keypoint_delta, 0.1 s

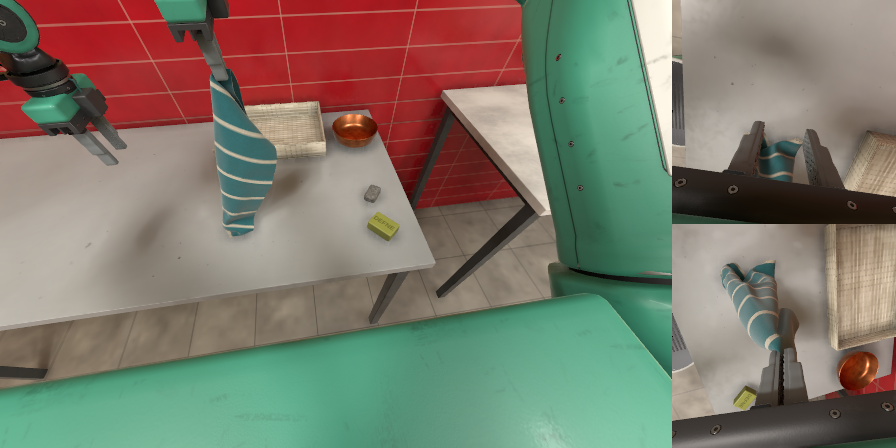R -195 169 437, -4 97 22, -16 -22 96, 2. L -450 300 393, 0 100 1, -17 -1 99, 40. Base. Head -9 54. Camera 550, 0 82 58, 100 0 0

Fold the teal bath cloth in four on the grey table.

R523517510501501496503504488 L522504504 B500500500 E500500
